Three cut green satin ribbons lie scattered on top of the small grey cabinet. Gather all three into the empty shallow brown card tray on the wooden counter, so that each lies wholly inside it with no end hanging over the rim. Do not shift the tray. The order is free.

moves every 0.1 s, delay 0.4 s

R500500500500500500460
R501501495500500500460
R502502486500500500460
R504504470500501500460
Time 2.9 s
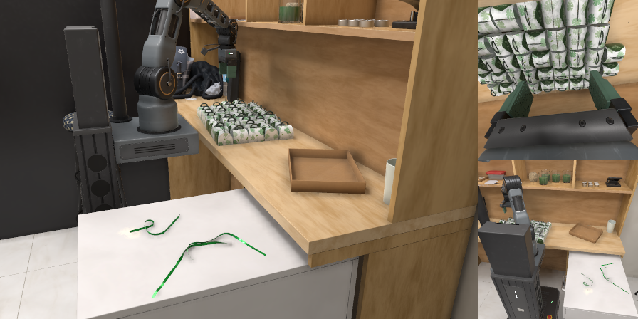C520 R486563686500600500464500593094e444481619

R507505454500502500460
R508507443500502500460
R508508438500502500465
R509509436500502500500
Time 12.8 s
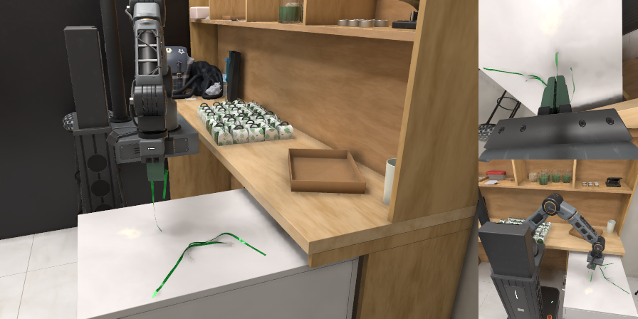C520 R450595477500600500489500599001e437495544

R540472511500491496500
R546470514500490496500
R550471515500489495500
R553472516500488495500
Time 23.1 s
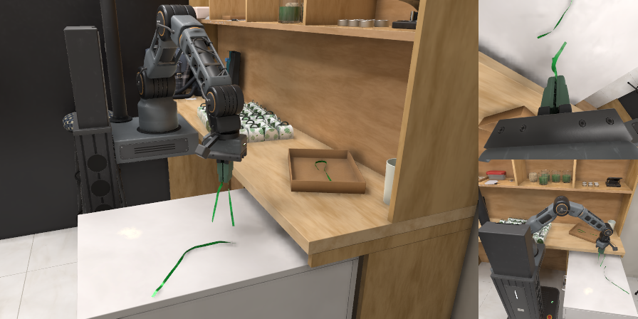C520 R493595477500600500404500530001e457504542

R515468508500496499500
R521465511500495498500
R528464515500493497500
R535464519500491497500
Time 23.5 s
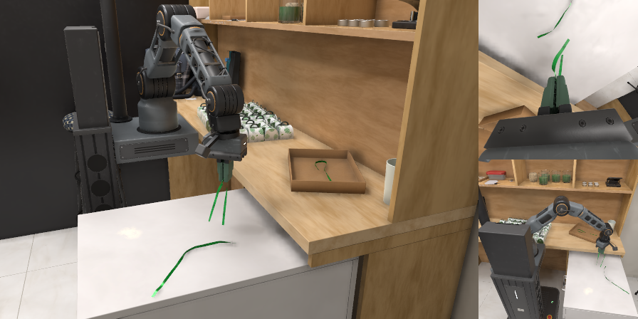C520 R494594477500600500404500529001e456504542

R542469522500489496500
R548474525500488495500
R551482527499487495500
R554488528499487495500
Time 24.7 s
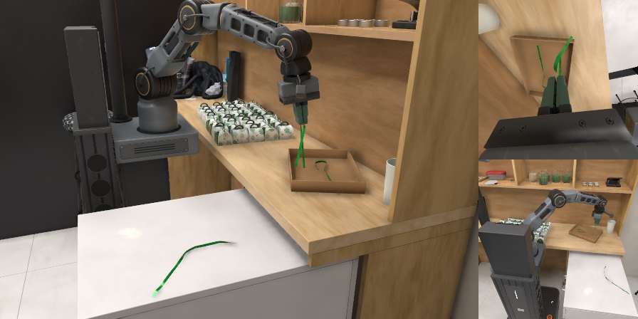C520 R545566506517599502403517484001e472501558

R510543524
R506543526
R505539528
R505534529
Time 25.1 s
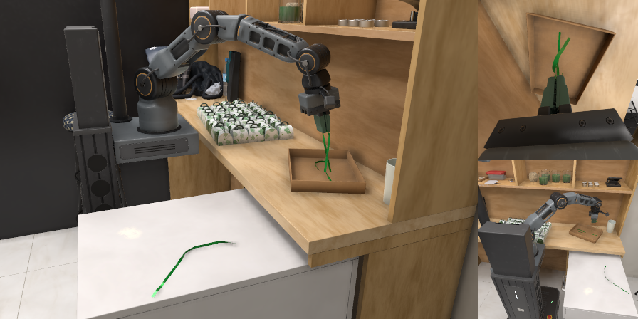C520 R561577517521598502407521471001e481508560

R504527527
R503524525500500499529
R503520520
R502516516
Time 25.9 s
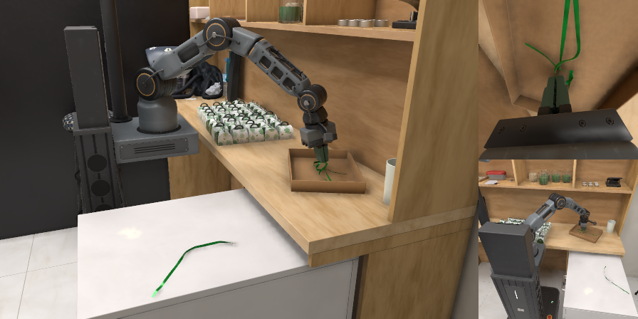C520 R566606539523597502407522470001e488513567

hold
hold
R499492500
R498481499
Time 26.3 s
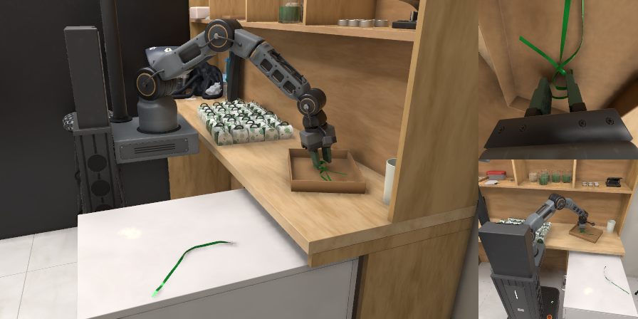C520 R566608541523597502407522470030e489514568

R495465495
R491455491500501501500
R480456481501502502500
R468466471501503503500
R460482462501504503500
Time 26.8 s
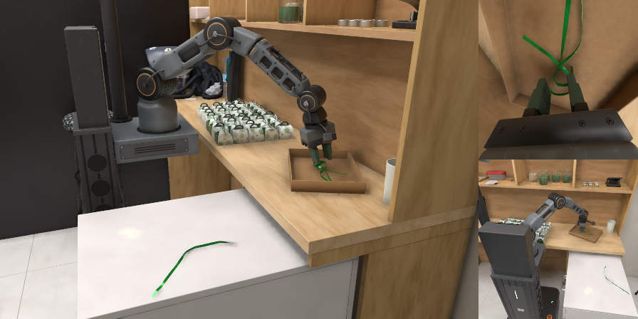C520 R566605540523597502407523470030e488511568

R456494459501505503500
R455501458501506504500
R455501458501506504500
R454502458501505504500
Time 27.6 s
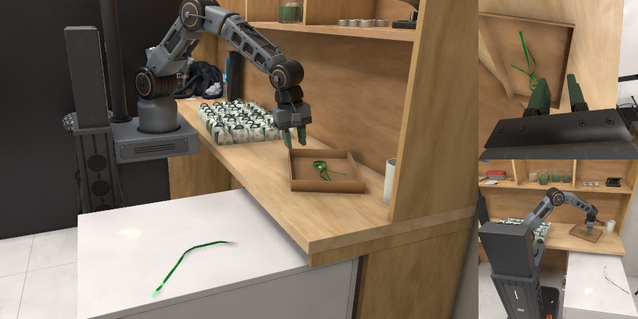C520 R539586514516599502403516480030e471499560

R456508459500505503500
R456512459500505504500
R457516460500505504500
R458522461500505503500
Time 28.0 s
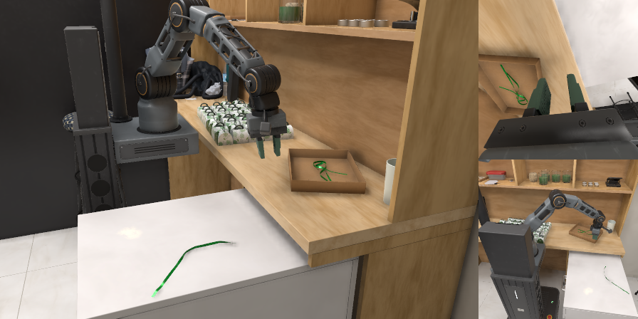C520 R519587495511599501401511489030e464499552

R458526461500505503500
R460529463499505503500
R462531465499505503500
R464534466499504503500
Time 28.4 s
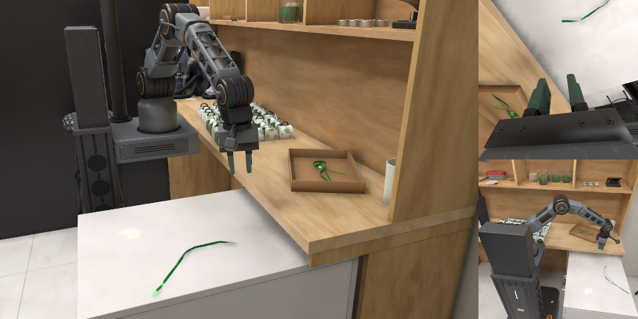C520 R500592478507600501400507496030e458504542

R467538469500504503500
R474539475
R480538480499501501500
R486530487
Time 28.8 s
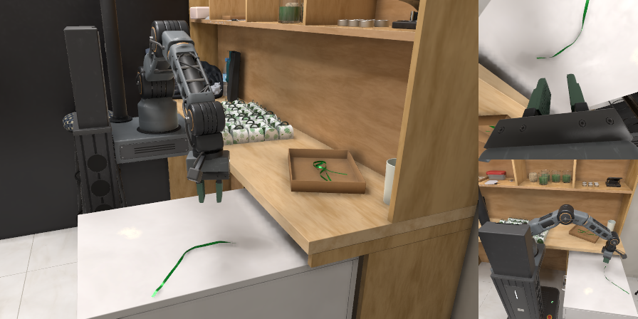C520 R483604461502600501400502503030e453516531

R492520493
R498510497
hold
hold
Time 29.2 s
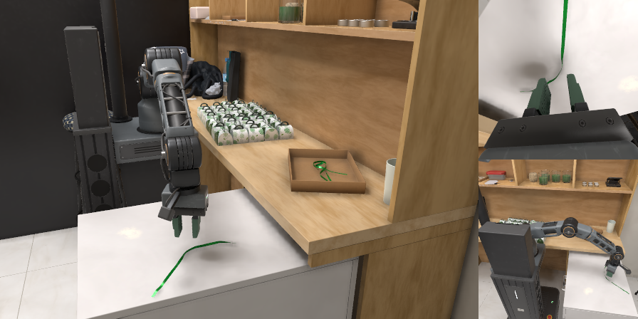C520 R471620450500600501400500507030e448533522

R500499500
R500500500
R500505500
R501509500
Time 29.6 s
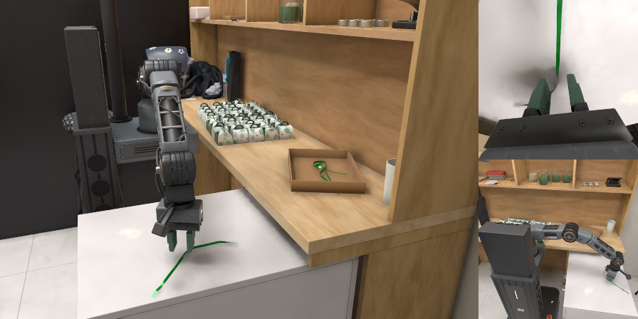C520 R469626448499600500400499507030e448539521

R501511500
R501512501500500499500
R500511501
R500508500500500500470
R500505500
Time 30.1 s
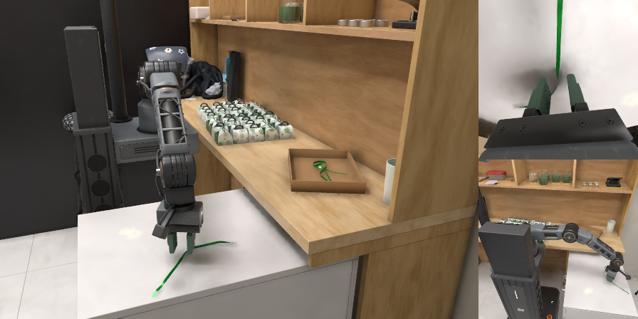C520 R469628448499600500400499507030e448540520

hold
hold
hold
hold
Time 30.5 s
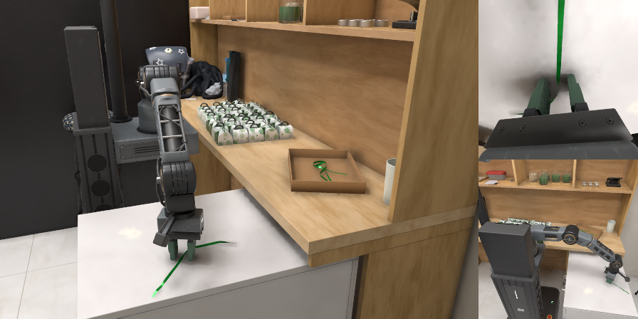C520 R469632448500600500400500507030e448543520

hold
hold
hold
hold
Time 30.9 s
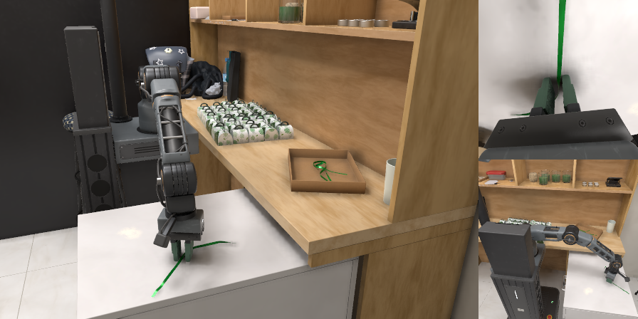C520 R469632448500600500400500507012e448543520

hold
hold
hold
R500494500
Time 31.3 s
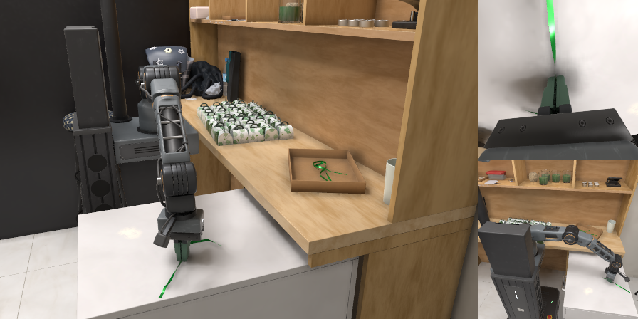C520 R469632448500600500400500507001e448543520

R500486500
R501473501
R501463504
R503453506
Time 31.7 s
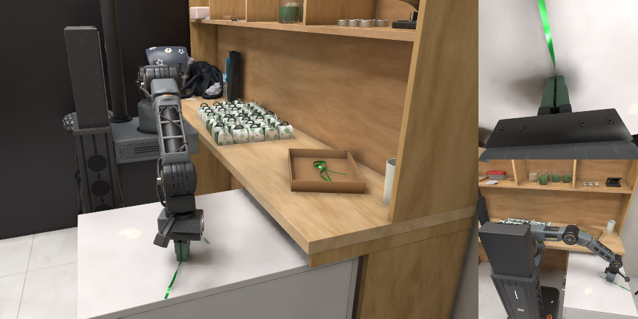C520 R469632448500600500400500507001e448543520

R505450509
R506450511
R505454511
R504465509
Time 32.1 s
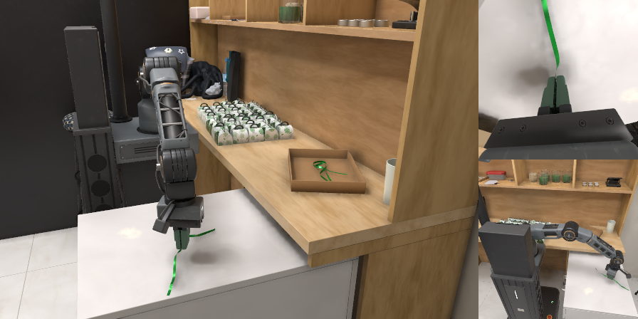C520 R469622448500600500400500507001e448535522

R503479506
R502491503
hold
hold
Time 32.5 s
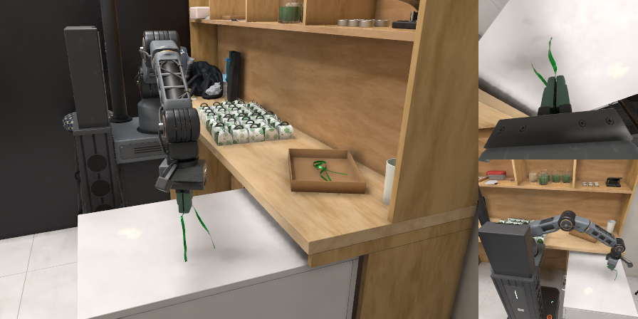C520 R471601453500600500400500507001e448519528

hold
hold
hold
hold
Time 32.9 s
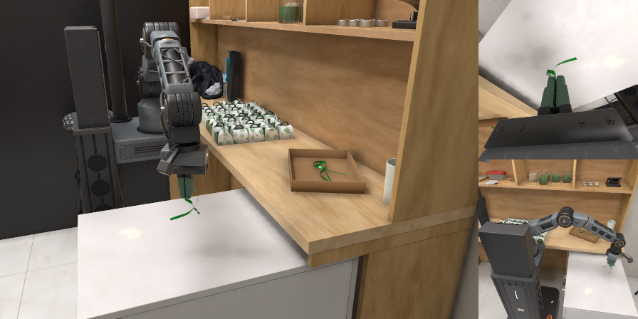C520 R472595454500600500400500507001e448515530

hold
hold
hold
hold
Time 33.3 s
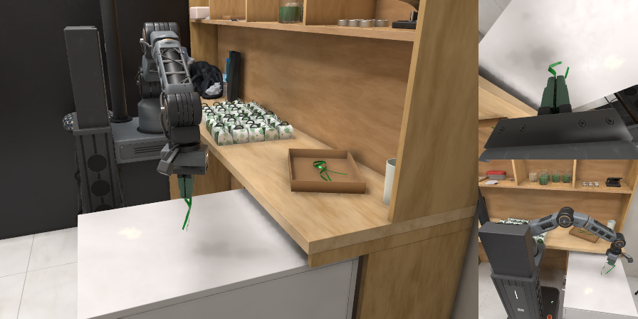C520 R472595454500600500400500507001e448515530

hold
R508492505500498499500
R517484511500496499500
R525477517500494498500
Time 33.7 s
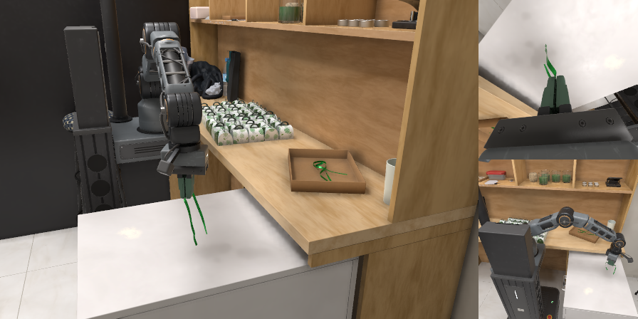C520 R472595454500600500400500507001e448515530

R529475520500492498500
R536472524500490497500
R542471528500489497500
R546472531500488497500
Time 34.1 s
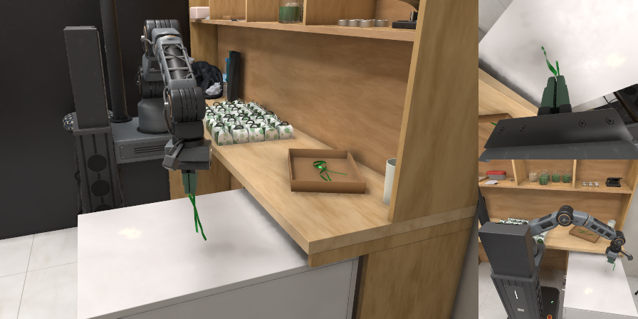C520 R476592456501600500400501504001e449513532

R548476533500487496500
R551480534500487496500
R552485534499487496500
R553489535499486496500
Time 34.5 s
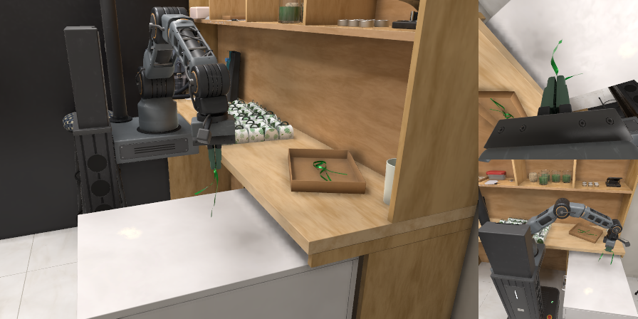C520 R491580467505600500401505490001e453505540

R553492536499486496500
R553494535499486496500
R553497535498486495500
R552500535498486495500
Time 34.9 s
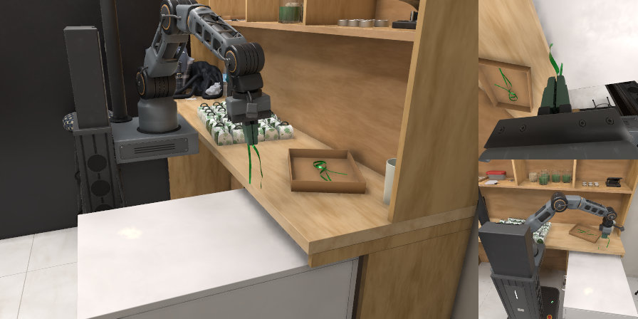C520 R512571481510600500405510471001e460500548

R551504535498487496500
R545513532499489496500
R539522529499490497500
R529530526499493497500
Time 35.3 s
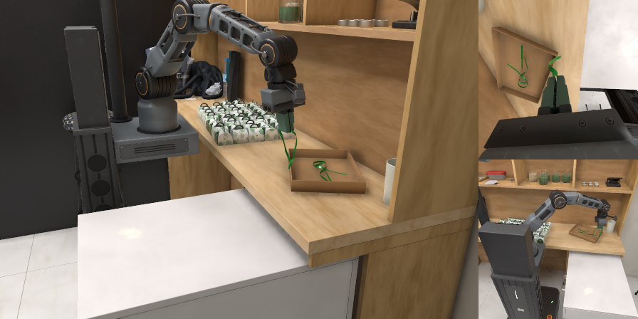C520 R535569497516599501414514452001e468500554

R521537525499495498500
R514542526499497499500
R510543527
R507540529
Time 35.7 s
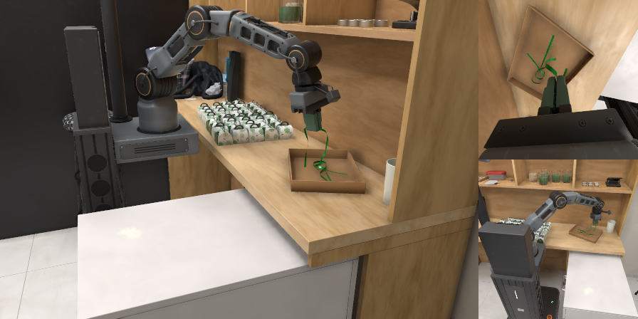C520 R554574511520598502424517437001e477505559

R505534530500500499500
R505528529
R505523526500500500529
R504519522
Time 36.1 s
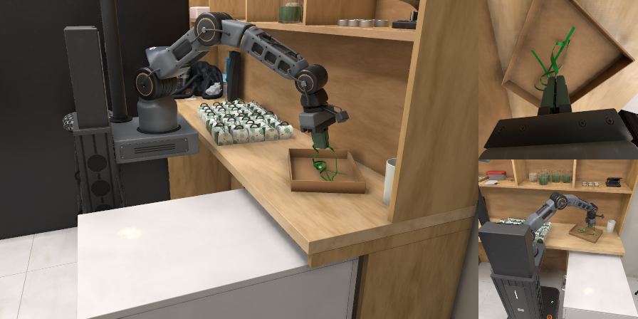C520 R561591523522598502428517433001e483509562

R502515516
R501509509
hold
hold
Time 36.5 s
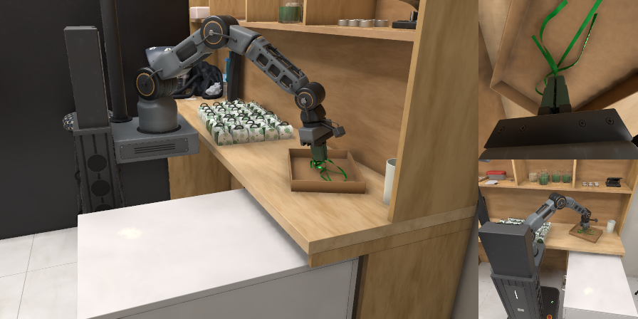C520 R563604535522597502428518433001e487511566

hold
hold
hold
R499493500
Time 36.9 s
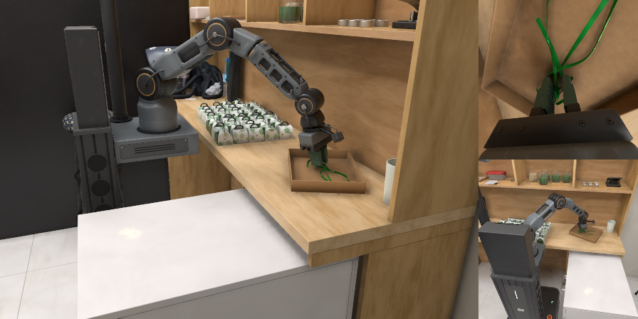C520 R564608540522597502428518433021e488513567

R498485501
R494473502
R490462503500500500540
R482455506500500500540
R477453508500500500540
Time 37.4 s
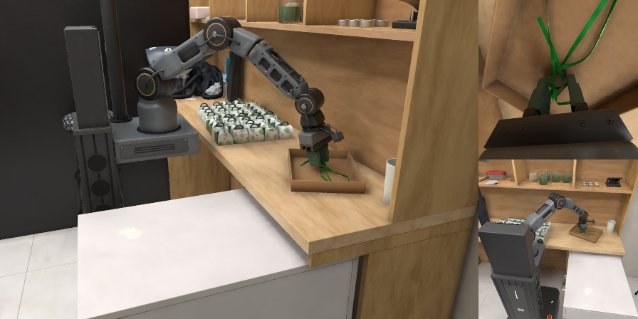C520 R564607540522597502428518433030e488512567

R473458509501500500540
R473466509501500500540
R479477507500500501540
R487485505500500501532
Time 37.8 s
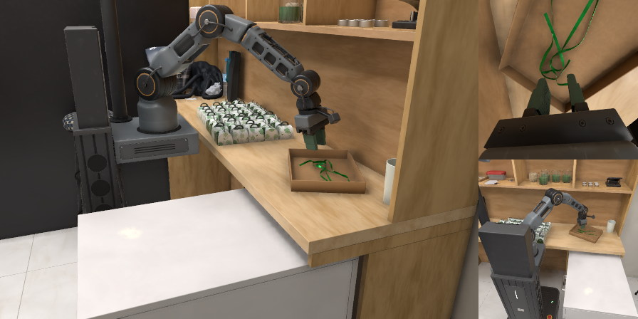C520 R559593541523597502428518433034e481502570

R494494502
hold
hold
hold
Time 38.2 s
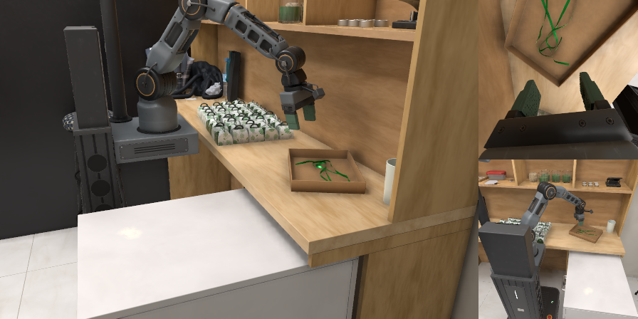C520 R549577545523597502428518433070e469490575

hold
hold
hold
hold
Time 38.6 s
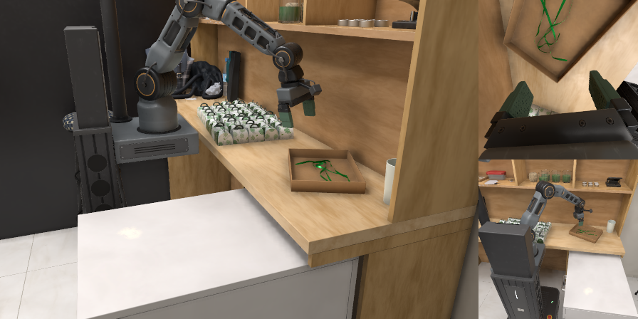C520 R547576545522597502428518433093e467489576

hold
hold
hold
hold
